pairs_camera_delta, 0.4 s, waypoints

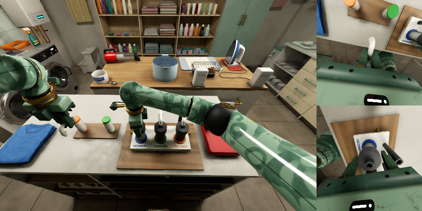R -89 103 546, 1 70 71, -11 -71 70, 68. L -332 69 432, 0 70 71, 100 1 -1, 11. Base. Head 0 45. Camera 590, 0 -71 -71

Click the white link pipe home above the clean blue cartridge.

R: position x=+0 y=+0 z=+0 rotation rx=+0.0 ry=-1.3 rz=-1.4 grip=-48 | L: position x=+0 y=+0 z=+0 rotation rx=-0.2 ry=-0.4 rz=-0.5 grip=-11 | base forward=+0 left=+0 turn_left=+0.0 | head pan=-0.1 tilt=+0.0
